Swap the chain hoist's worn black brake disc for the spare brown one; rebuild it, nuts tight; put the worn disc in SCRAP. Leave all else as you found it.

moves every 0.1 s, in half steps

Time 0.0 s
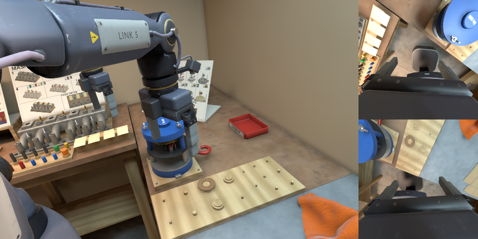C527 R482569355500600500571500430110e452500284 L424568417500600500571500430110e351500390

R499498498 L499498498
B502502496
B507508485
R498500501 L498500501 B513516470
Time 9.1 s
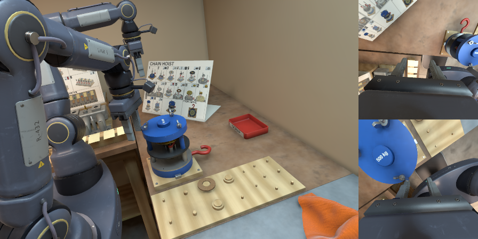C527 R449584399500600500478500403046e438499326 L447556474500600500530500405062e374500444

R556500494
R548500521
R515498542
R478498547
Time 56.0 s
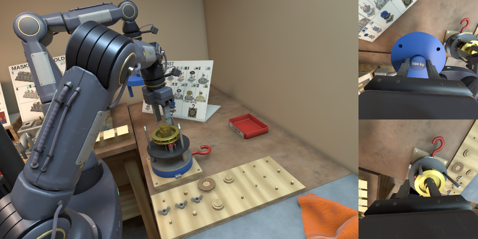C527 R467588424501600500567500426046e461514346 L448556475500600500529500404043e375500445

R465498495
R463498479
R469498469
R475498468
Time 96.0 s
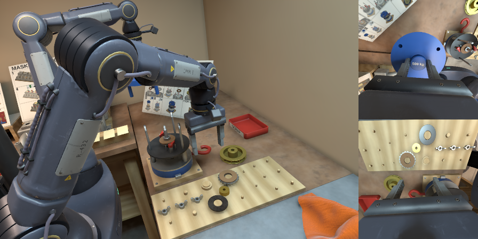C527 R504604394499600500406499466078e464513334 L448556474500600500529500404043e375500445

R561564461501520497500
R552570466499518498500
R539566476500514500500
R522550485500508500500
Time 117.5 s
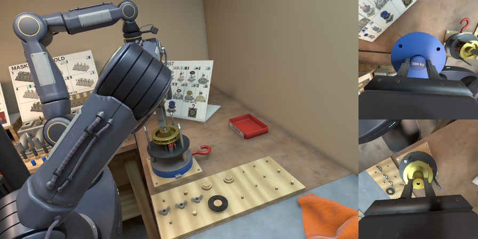C527 R469585413500600500505500600028e475524335 L448556474500600500529500404043e375500445

hold
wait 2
R500500496
R500504496
R501506497
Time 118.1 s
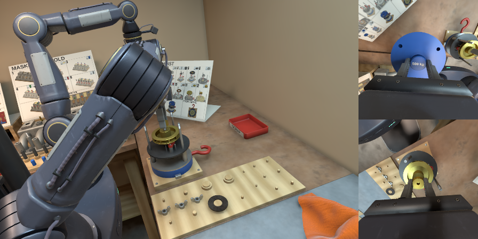C527 R469585413500600500505500600028e475524335 L448556474500600500529500404043e375500445

R499508498
R498510497
R498512497500504500500
R499506498500524500500e504504503
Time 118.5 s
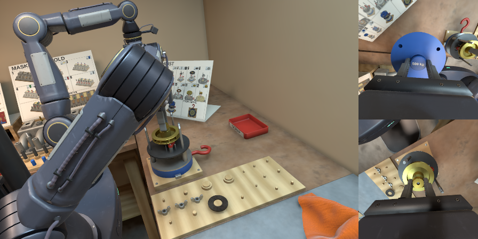C527 R469588413500600500508500600028e475524335 L448556474500600500529500404043e375500445

R501500497500546500500
R501498497500570500500
R501498497500590500500
R501498497500596500500
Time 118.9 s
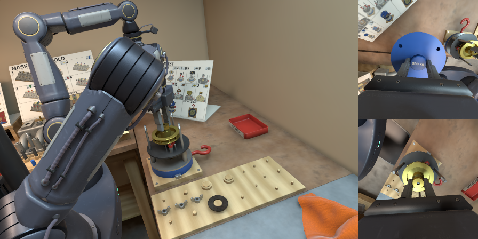C527 R469588413500600500561500579028e473521335 L448556474500600500529500404043e375500445

R501498497500594500500
R501498497500586500500e484484504
R501498497500574500500
R501498497500544500500
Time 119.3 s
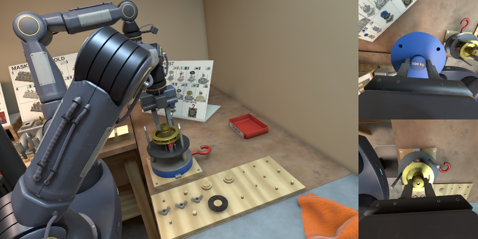C527 R469588413500600500595500532028e468517335 L448556474500600500529500404043e375500445

hold
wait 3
R501498497500500500518
hold
hold
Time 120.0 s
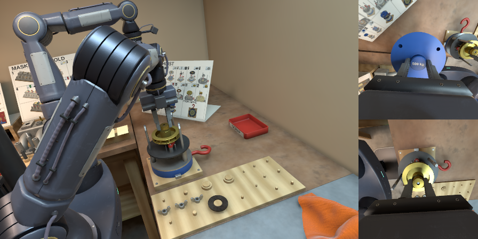C527 R469588413500600500596500529029e468517336 L448556474500600500529500404043e375500445

hold
hold
hold
R502500487
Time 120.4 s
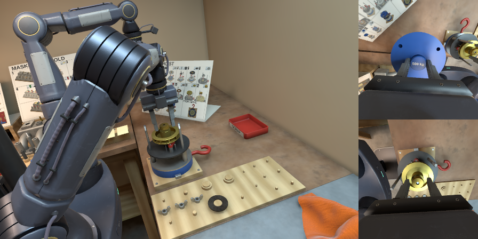C527 R470588413500600500596500529046e468517336 L448556474500600500529500404043e375500445

R513504470
R524504468
R526500485
R514500504
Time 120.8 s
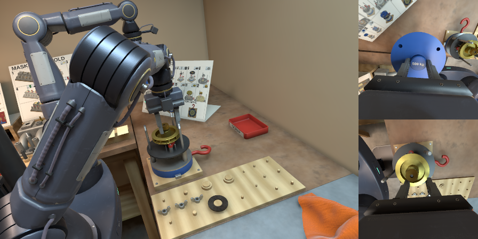C527 R475589409500600500596500529046e469517331 L448556474500600500529500404043e375500445

R493500516
R481498527
R482498538
R492498539
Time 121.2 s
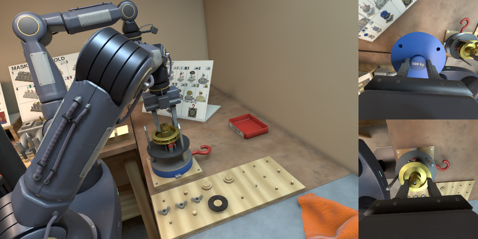C527 R471589414500600499595500530047e469518336 L448556474500600500529500404043e375500445

R499498535
R511498533
R527498524
R537498509
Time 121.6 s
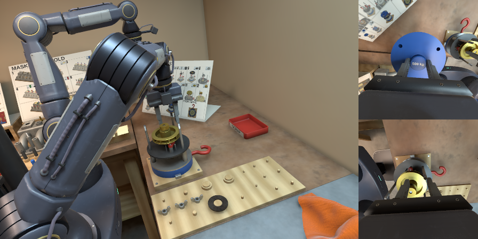C527 R474589421500600500596500530046e469520343 L448557475500600500529500404043e375500445

R536498496
R531498482
R522498469
R512498461e507500471
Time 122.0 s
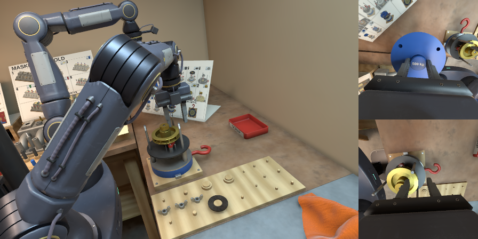C527 R480589418500600501596500529046e471521341 L448556474500600500529500404043e375500445

R506498458
R497498463
R484498468
R471498473
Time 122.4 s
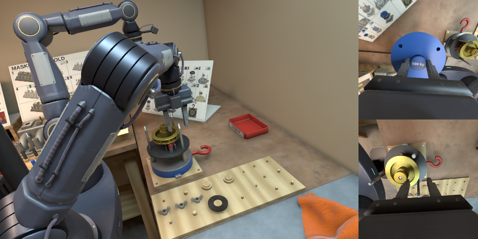C527 R480589411501600500596499529046e471519334 L448556474500600500529500404043e375500445

R461498483
R462498498
R467498514
R471498530
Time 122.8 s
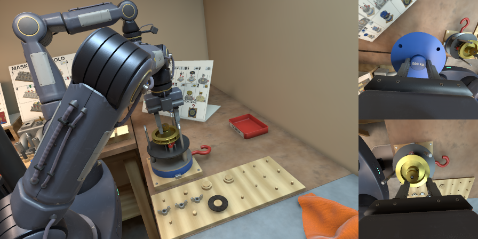C527 R473589410500600499595500530047e469517333 L448556474500600500529500404043e375500444

R481496540
R494496538
R501498534
R515498531
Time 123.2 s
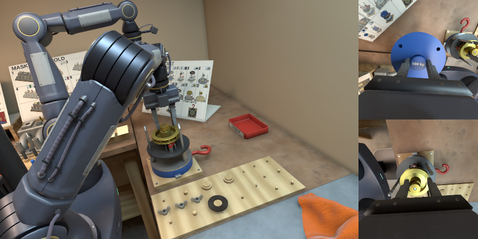C527 R471589418499600500595501530047e469519340 L447556474500600500529500404043e375500445

R531498522
R539498508
R537498493
R530498481
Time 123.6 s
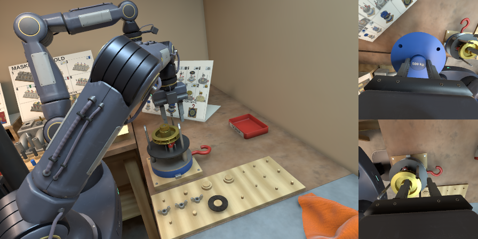C527 R478589421500600501596500529046e470521343 L448557475500600500529500404043e375500445

R523498467
R511498459
R504498459
R495498462e504494470
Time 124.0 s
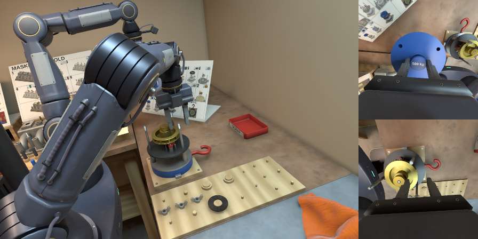C527 R481589413501600501596499529046e471520337 L448556474500600500529500404043e375500445

R481498467
R469498478
R461498488
R463498500
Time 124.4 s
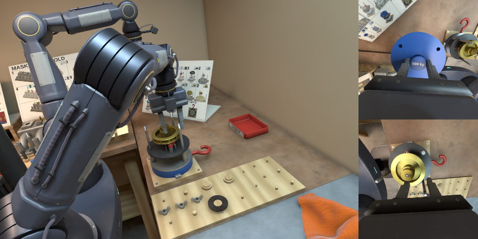C527 R476589409501600500596499529046e470518332 L448556474500600500529500404043e375500445

R466496517
R475496533
R484496541
R494498538
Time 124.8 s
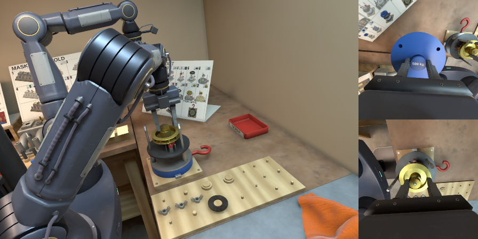C527 R471589415500600499595500530047e469518337 L448556474500600500529500404043e375500445

R504498535
R503498526
R492498507
R486498483
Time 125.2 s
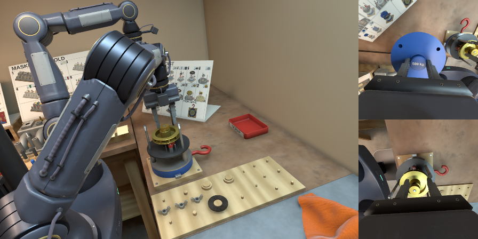C527 R470589419500600500596500530046e469519342 L448557474500600500529500404043e375500445

R489498460
R496498461500476500500
R498498480500434500500e520512482
R499498494500404500500e528526493
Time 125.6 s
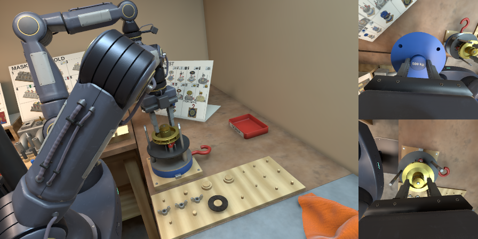C527 R469589413500600500581500558046e470518336 L448556474500600500529500404043e375500445

R501500497500396500500
R499500498500392500500
R499498498500394500500
R498498497500418500500
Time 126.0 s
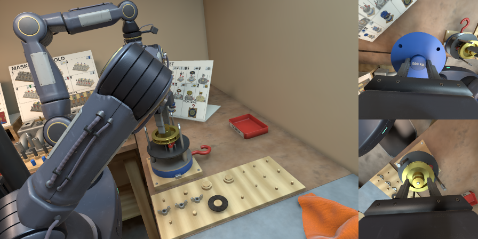C527 R469589413500600500516500599046e475524335 L448556474500600500529500404043e375500445

R499498498500460500500
hold
hold
R498498497502502499460
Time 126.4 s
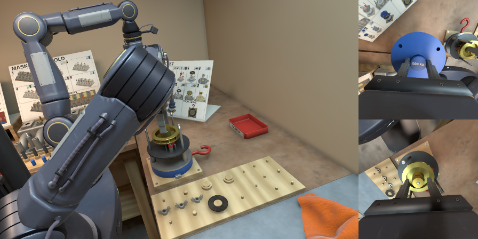C527 R469589413500600500506500600046e476525335 L448556474500600500529500404043e375500445

R498498497502502499460
R498498497500500500460
hold
R499500498500500500462
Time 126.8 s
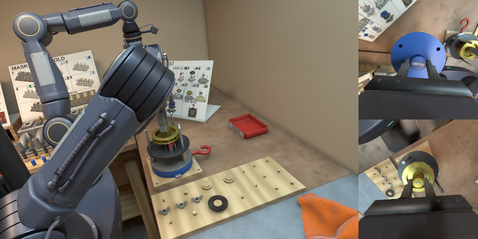C527 R469589413500600500507500600028e476525335 L448556474500600500529500404043e375500445

hold
hold
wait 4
R499500498500516500500
R499500498500536500500e497496502
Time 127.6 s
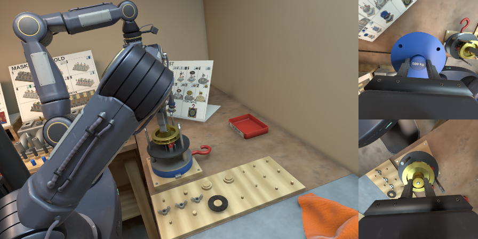C527 R469589413500600500515500599028e475524335 L448556474500600500529500404043e375500445

R499500498500564500500
R499500498500586500500
R499500498500598500500
R499500498500600500500e479480503
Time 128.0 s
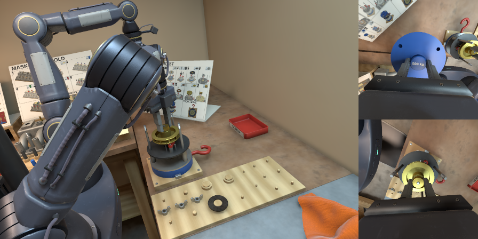C527 R469589413500600500571500570028e472520335 L448556474500600500529500404043e375500445

R499500498500602500500
R499500498500604500500
R499500498500604500500
R499498498500602500500e481484506
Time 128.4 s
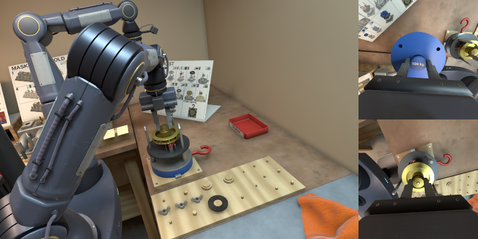C527 R469589413500600500600500500028e466516336 L448556474500600500529500404043e375500445

R499498498500602500500
R499498498500602500500
R499498498500602500500
R499498498500600500500
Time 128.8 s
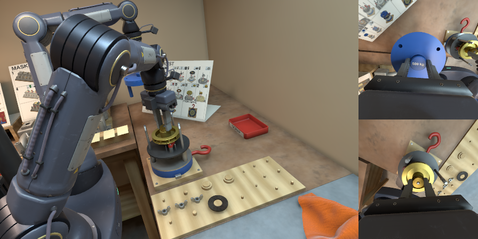C527 R469589413500600500572500430028e461512337 L448556474500600500529500404043e375500445

R501498497500604500500
R501498497500602500500e481490506
R499498498500604500500
R498498497500604500500
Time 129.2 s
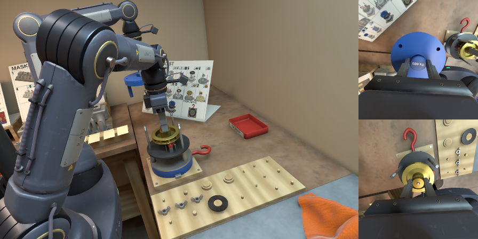C527 R469589413500600500504500400029e456509339 L448556474500600500529500404043e375500445

R498498497499604498500
R499498498499596498500
R499498498502578499500
R499498498502552499500
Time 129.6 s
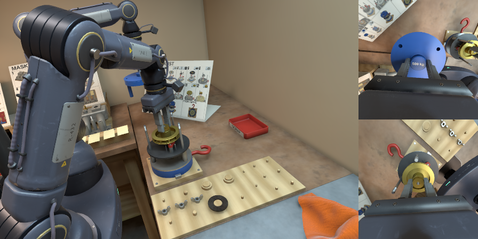C527 R469589413500600500445500416029e451507341 L448556474500600500529500404043e375500445

R499498498500528500500
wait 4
R499498498502502499513
hold
R499498498500502500500
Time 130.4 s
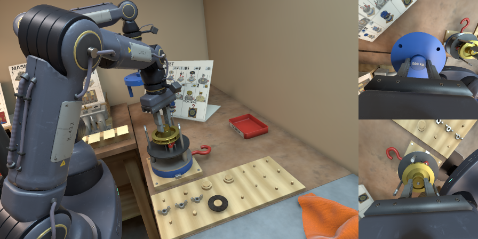C527 R469589413500600500439500420029e450506341 L448556474500600500529500404043e375500445

hold
hold
hold
R498490497 L502494487
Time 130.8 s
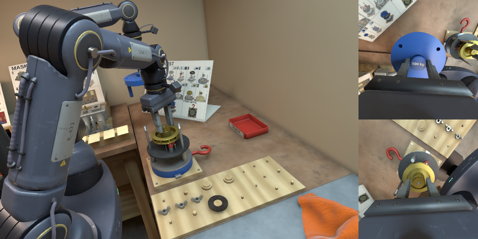C527 R469589413500600500439500421042e450506341 L448556474500600500529500404043e375500445

R498474497 L507492471
R494466478500492500488 L515488446
R493466447500480500500 L526486419
R493486419500470500500e493482426 L530484403
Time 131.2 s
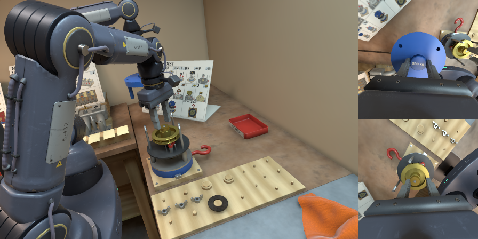C527 R469583408500600500445500417042e448504335 L451555464500600500529500404043e375500445

R492516408500462500500 L532486397
R490540409500458500500 L533488399
R490552409500454500500 L533490396
R493558414500452500500 L533492396
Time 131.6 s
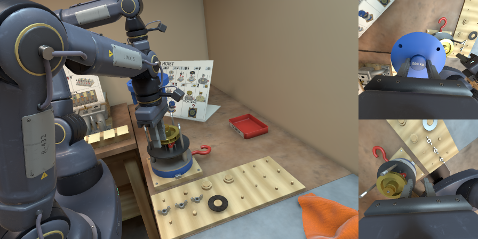C527 R468590388500600500473500404030e446501319 L459553441500600500529501404043e381499445

R491562418498450501500 L533496399
R491566423498450501500 L533502399
R493570426500454500500 L532510402
R494574432500458500500 L524518420
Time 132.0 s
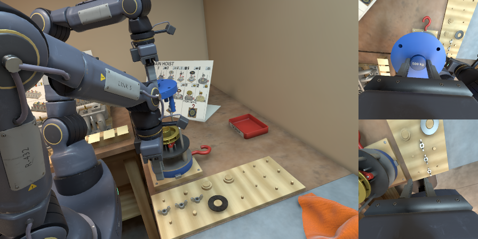C527 R466605371500600500510500401030e445502311 L467555419500600500529501404043e392499442

R493578442500464500500 L513524454
R493572458500472500500 L504520479
R496554477499482498500 L502508495
R498530492499490498500
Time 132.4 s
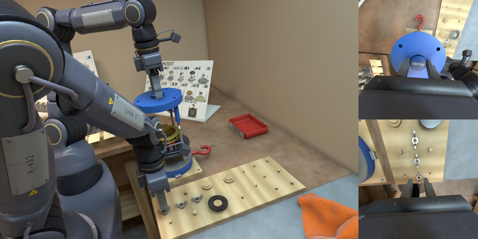C527 R466620362500600500531500405030e450504311 L469559413500600500529500404043e396499441

R498512497
hold
L497496499
R497498499
hold
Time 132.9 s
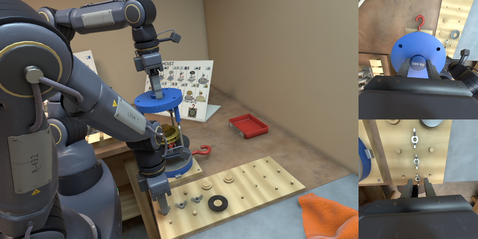C527 R466622361500600500533500406030e451504312 L469559413500600500529500404043e396499441

hold
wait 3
R499500503 L497496502
hold
hold
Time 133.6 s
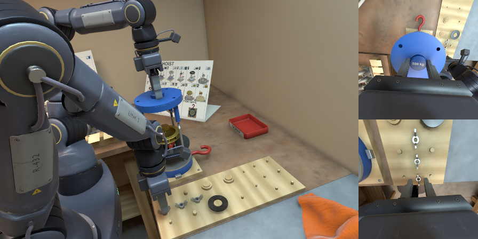C527 R466622362500600500533500406030e451504312 L469559413500600500529500404043e396499441

hold
L498500501
L498504501
L498506501
L497512499
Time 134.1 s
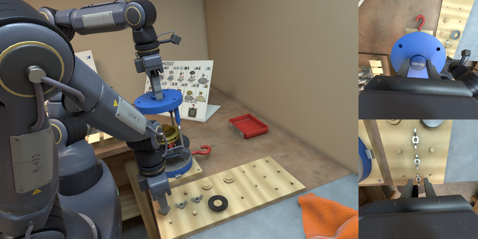C527 R466622362500600500533500406030e451504312 L469561413500600500529500404043e396499441

L497530499
L497548499
L497560499
L498564501
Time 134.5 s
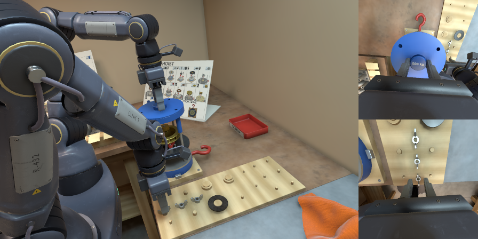C527 R466622362500600500533500406030e451504312 L469571413500600500529500404043e397499441

L497562499
L497554499
L497536499
L497516499
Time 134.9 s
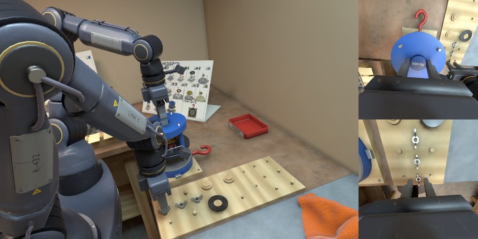C527 R466622362500600500533500406030e451504312 L469583413500600500529500404044e400500441

L497504499
hold
hold
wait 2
R499510498
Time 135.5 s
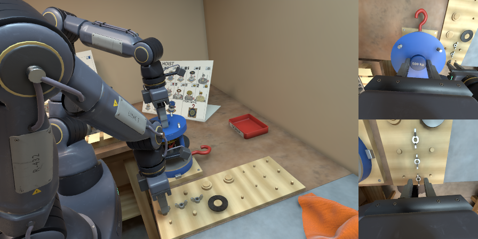C527 R466622362500600500533500406030e451504312 L469584413500600500529500404043e401500441

R497522499
R497528499
R499526498
R497514499
